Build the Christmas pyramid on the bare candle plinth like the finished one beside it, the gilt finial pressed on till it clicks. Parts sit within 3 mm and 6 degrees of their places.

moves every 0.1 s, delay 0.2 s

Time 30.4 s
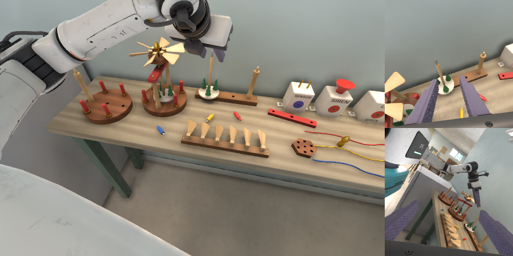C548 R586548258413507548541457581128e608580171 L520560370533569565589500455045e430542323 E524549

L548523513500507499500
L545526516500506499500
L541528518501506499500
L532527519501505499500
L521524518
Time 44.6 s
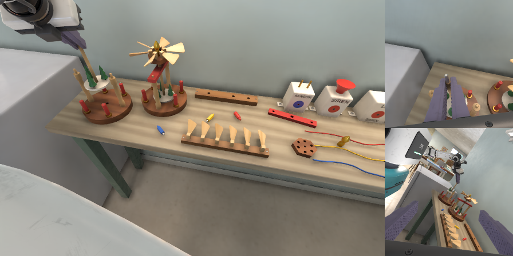C548 R586548258413507548541457581128e608580171 L416556377486569571598500520009e373532283 E524549

L500516499
hold
hold
hold
L501505501
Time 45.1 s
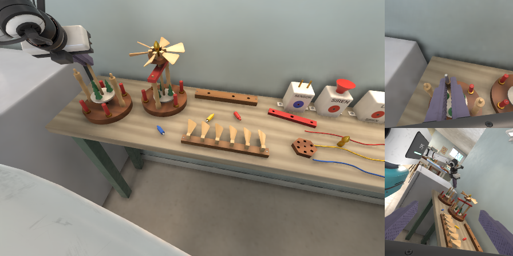C548 R586548258413507548541457581128e608580171 L416567377486569571598500520009e371535280 E524549

L502510502
L501512501499500501500
L501512500
L500512500500500500500
L500511500
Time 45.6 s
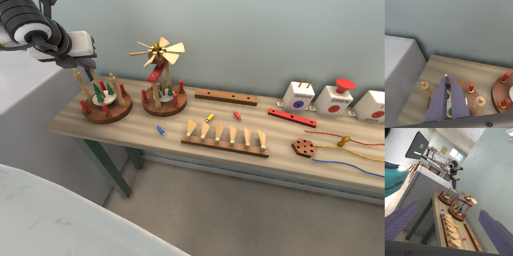C548 R586548258413507548541457581128e608580171 L417572378485570570598501520009e372535280 E524549

L500507499
hold
L500500500
hold
hold
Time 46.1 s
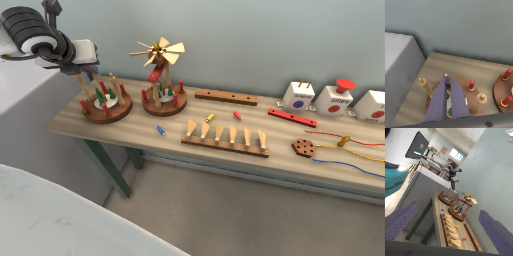C548 R586548258413507548541457581128e608580171 L417575378485570570598500520009e371535280 E524549

L500500500500500500516
hold
hold
hold
hold
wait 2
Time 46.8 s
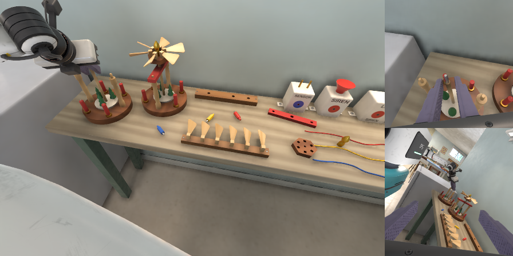C548 R586548258413507548541457581128e608580171 L417575378485570570598500520025e371535280 E524549

hold
hold
L502490491
L505480480500502500500
L509473471498508500500
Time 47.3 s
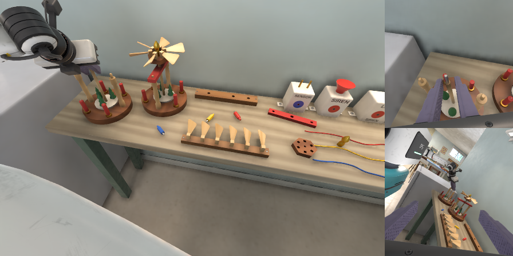C548 R586548258413507548541457581128e608580171 L417575377485570570598500520025e371535279 E524549

L513471468496513499500
L517473467495516499500
L521477468494518500505e498507493
L526483471494519501500e499505499
L530490474495519501509e501499503
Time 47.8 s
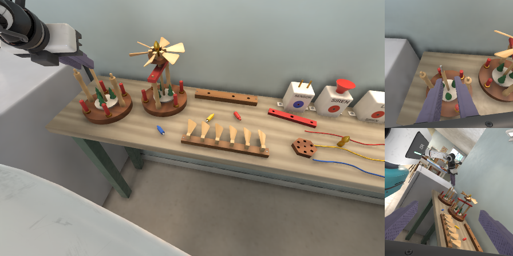C548 R586548258413507548541457580128e608580171 L423560361500573568600500500025e369539272 E524549

L533497478495518501500e502497507
L534502483494518501500
L534506487494518501500
L534509490495518501506
L533511492495518502500
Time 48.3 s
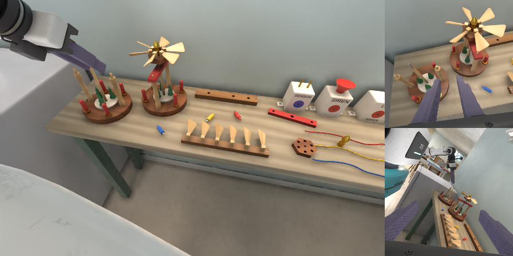C548 R586548258413507548541457581128e608580171 L440557349520580557594501466034e370537276 E524549

L532512494495518502503
L532513496496518502500
L531512497496518503503
L530513499496518503500
L531513501497518503504e514482520
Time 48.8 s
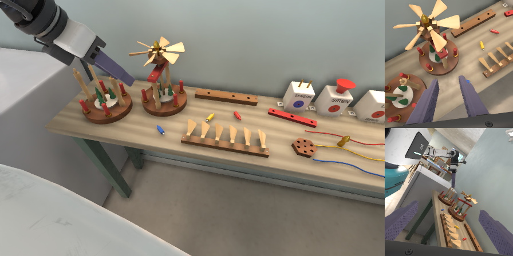C548 R586548258413507548541457580128e608580171 L458563345533586540577500436046e375530286 E524549

L531512502497518503500e518481523
L531511503498518504500
L531514504498518504500
L531513506498518504500
L532512507498518504500
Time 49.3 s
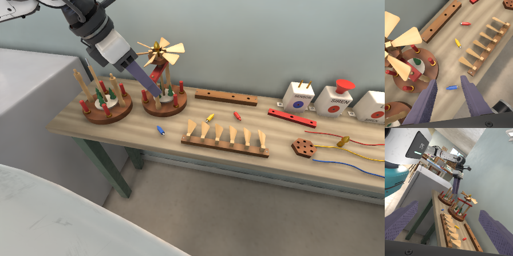C548 R586548258413507548541457581128e608580171 L475571346537590522550500414050e386521299 E524549

L534512508498518504500
L537512510499518504500
L539512510499517504500
L538510506500515504500
L534506503500512503500
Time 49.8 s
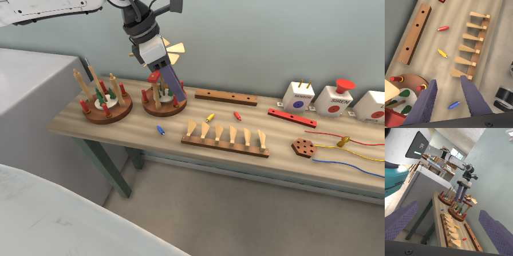C548 R586548258413507548541457581128e608580171 L492577350535594507521500402050e402517312 E524549

L520503501501507502500
L506501500501502500500
hold
hold
hold
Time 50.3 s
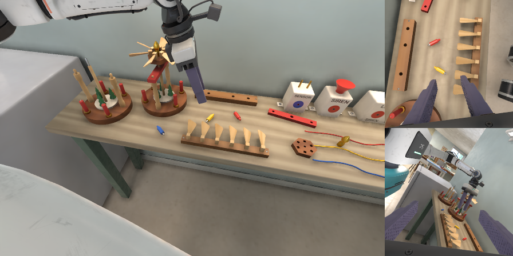C548 R586548258413507548541457581128e608580171 L506580352531595501503500400050e417516319 E524549

B503500492
B508500478
B514500463
R501501500 L502500501 B518499451
L502500500 B521499440
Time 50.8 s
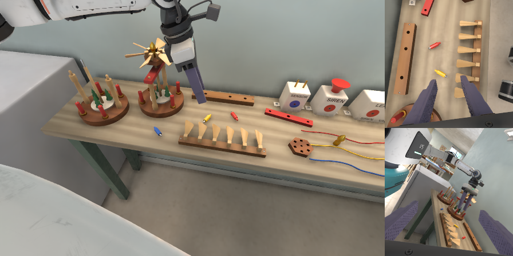C548 R586548258413507548541457580128e608580171 L506580352531595501503500400050e417516319 E524549

R501500499 B524498433
B526498429
B525498430
B524499433
B521499440
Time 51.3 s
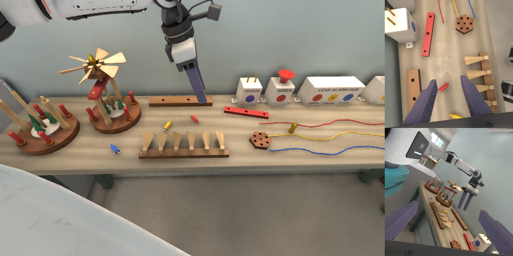C548 R586548257413507548541457580128e607580169 L506580352531595501503500400050e421516322 E524549

B518499450
B513499462
R499500500 L499500500 B508500477
B503500491
L498500500
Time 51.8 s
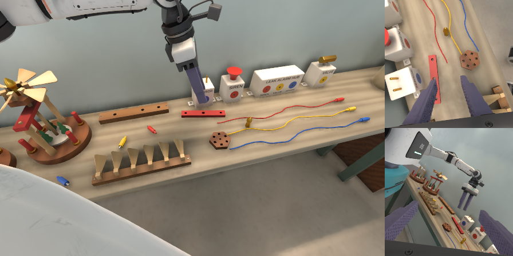C548 R586548257413507548541457580128e607580170 L506580352531595501503500400050e418516319 E524549

hold
R500500501
R500500501
hold
hold
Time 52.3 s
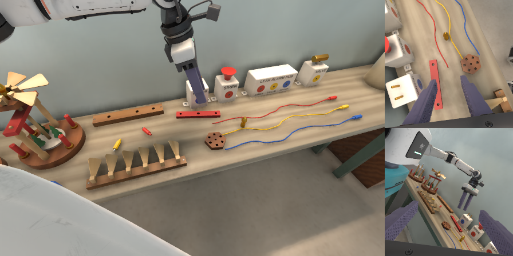C548 R586548258413507548541457580128e608580171 L506580352531595501503500400050e417516319 E524549

L501511510
L502523520
L503532525
L504534525
L504533518
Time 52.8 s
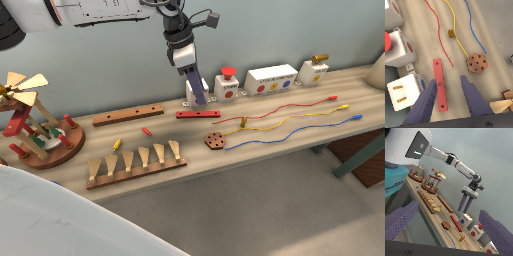C548 R586548258413507548541457581128e608580171 L507587357531595501503500400050e419519320 E524549

L503528510
L501516503
hold
hold
hold
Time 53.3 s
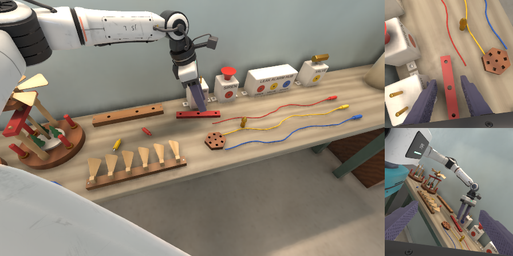C548 R586548258413507548541457581128e608580171 L508601364531595501503500400050e425526323 E524549

L503513502
L505525503500499500500
L506534501
L506542499
L501505504499500500500 B500500500
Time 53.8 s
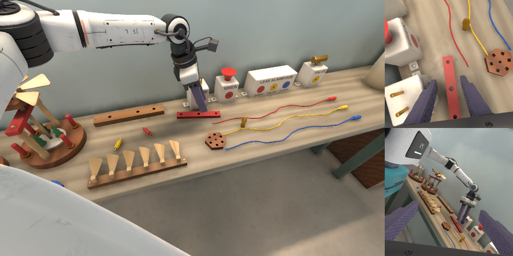C547 R586548258413507548541456580128e608580173 L509602367532595506506505400048e426527324 E524549

L501505503497501500500
L502505502496501499500
hold
hold
L501505501
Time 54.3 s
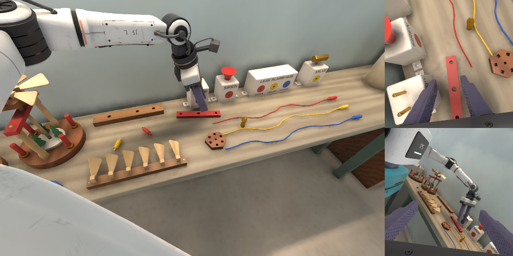C548 R586548258413507548541457580128e608580171 L509602367531595509507507400049e425526323 E524549

L500504500
hold
L500503500
L499502499
L499501499
L499500498499500501488
